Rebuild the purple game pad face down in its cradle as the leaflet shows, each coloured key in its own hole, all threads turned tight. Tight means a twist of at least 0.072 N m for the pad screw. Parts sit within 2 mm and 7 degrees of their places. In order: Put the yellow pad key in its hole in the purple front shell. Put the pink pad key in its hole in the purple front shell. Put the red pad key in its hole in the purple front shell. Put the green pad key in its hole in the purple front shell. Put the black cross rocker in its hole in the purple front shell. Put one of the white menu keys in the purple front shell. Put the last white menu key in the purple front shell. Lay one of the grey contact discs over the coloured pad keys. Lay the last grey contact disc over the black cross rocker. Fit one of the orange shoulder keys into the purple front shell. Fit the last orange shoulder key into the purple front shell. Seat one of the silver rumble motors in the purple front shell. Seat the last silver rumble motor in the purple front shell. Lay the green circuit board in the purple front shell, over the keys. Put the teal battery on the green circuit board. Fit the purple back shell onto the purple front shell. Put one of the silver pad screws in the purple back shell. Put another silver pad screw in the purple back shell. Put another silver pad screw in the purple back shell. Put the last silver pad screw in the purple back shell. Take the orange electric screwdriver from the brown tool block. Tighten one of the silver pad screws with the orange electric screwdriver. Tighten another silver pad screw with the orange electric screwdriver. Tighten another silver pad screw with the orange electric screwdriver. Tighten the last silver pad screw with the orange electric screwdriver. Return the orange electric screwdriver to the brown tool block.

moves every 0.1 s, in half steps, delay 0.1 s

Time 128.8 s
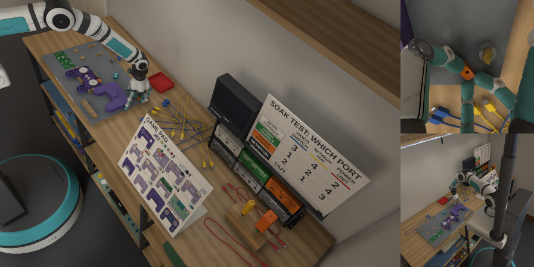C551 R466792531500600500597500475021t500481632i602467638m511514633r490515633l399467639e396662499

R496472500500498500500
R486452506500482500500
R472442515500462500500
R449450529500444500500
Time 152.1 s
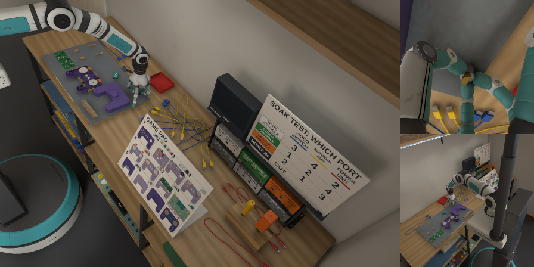C551 R465791541500600500599500517015t500485633i607465634m509512633r491513633l393465635e394665504

Ri500501500
R498496498
R498486498
R496472500
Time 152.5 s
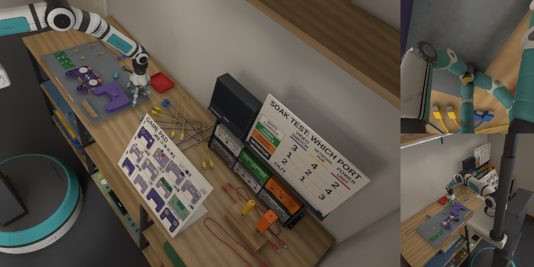C551 R465791541500600500599500517015t500485633i605466636m509512632r491513633l393465634e394665504

R482454503
R462444507500502500500
R434452512500504500500
R411470518500506500500
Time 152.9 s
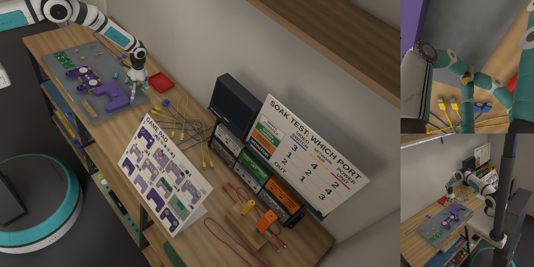C551 R459781543500600500599500516015t500485633i604467637m509512632r491513633l393465634e390650505

R401484521
R399494521500504502500
R399498521500506502500
R401498521500506500500
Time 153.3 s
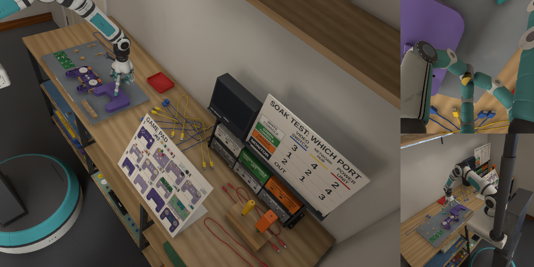C551 R440779547500600500599500513015t500485633i604467637m509512632r491513633l393465634e384640508

R401498519500504500500
R399498519500504502500
R399498519500506502500
R401498519500506502500
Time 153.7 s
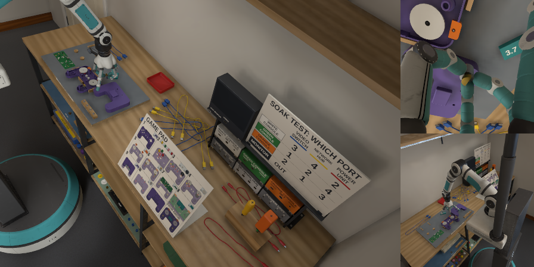C551 R418779552501600500600499509015t500485633i604467637m509512632r491513633l393465634e374631514

R401498519500504502500
R401500519500504500500
R403500521500506500500
R405502519
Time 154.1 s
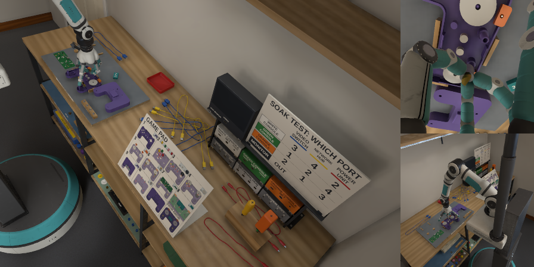C551 R395779557501600500600499505015t500485633i604467637m509512632r491513633l393465634e364626520

R418504516502504502500
R434506512
R452506507500502502500
R470508505
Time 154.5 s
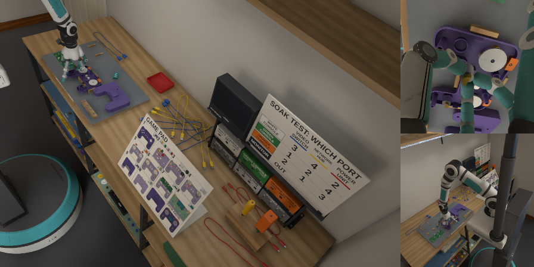C551 R376780561500600500600500501015t500485633i604467637m509512632r491513633l393465634e354625526

R486508502
R496508498
hold
R500502496
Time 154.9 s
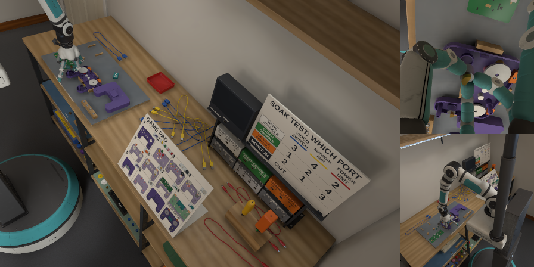C551 R373783562500600500600500501015t500485633i604467637m509512632r491513633l393465634e353626527

R500500498
hold
hold
Rr500497498l501500500
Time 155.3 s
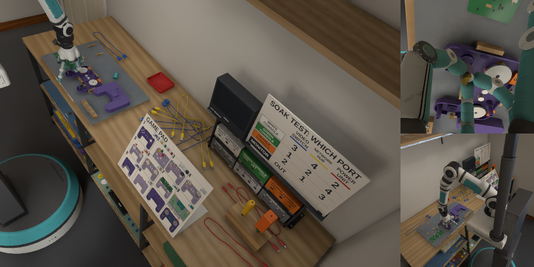C551 R373783562500600500600500501015t500485633i604467637m509512632r491513633l393465634e353626527

hold
Rm500499500l501501501
R500498496l504502503
hold
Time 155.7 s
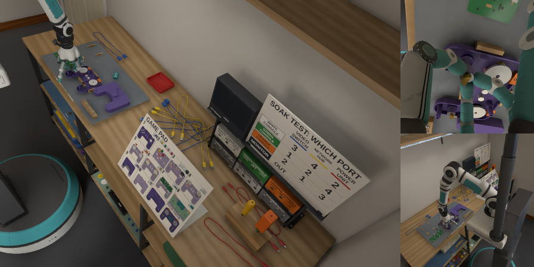C551 R373783562500600500600500501015t500485633i604467637m509512633r491512633l394466635e353626527

R500498496l503501502
hold
hold
R500500498500512498500
R502504496500522498500
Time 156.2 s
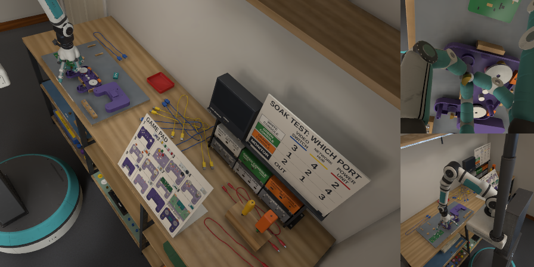C551 R373783562500600500600500500015t500485633i604467637m509512633r491512633l398467638e353626527

R502510496500526500500
R502514498502526500500
R502514498502516500500
R500512498500506500500
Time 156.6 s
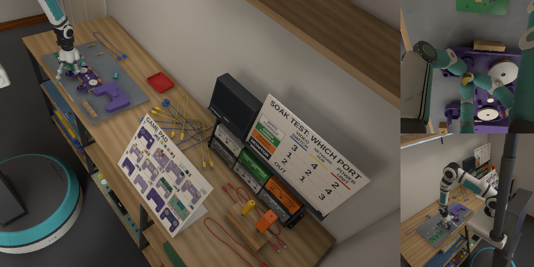C551 R373786562500600500598500480015t500485633i604467637m509512633r491512633l398467638e354629528

hold
R498500500
R498498500
R498500498
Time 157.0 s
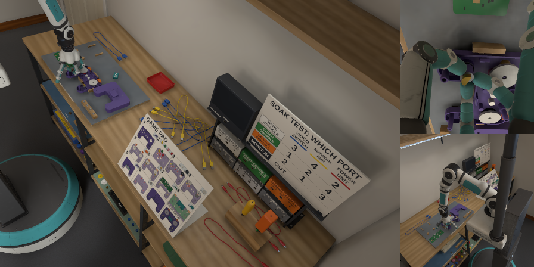C551 R373787562500600500598500480015t500485633i604467637m509512633r491512633l398467638e354630529

R498500496
hold
R500500496
R502500498
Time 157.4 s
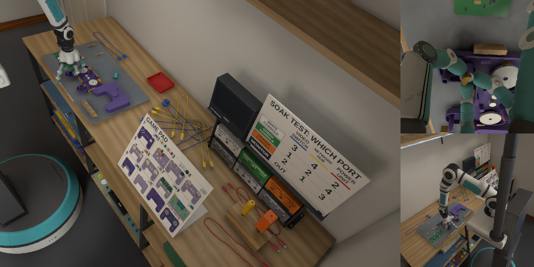C551 R373788562500600500598500480015t500485633i604467637m509512633r491512633l398467638e354630529

R502500498
R500502498t500502499i502499498m499499499r501499499l501500500
Rt500501500i501500499m499500500l501500500
Rt500499500i501500500m500501500r499500500l499500500
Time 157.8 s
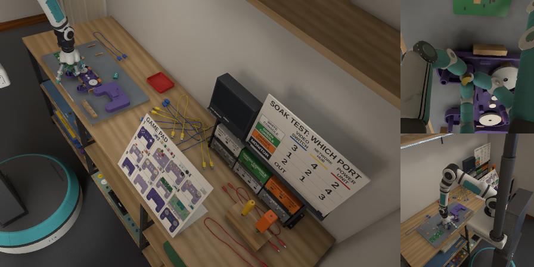C551 R373788562500600500598500480015t500484633i602467638m509512633r491513633l399467638e355631530

Rm501501500r499500500l499500500
Rt500499500r499501500
Rt500499500m501501500
Rt500498500i499500501m502502500r499502500
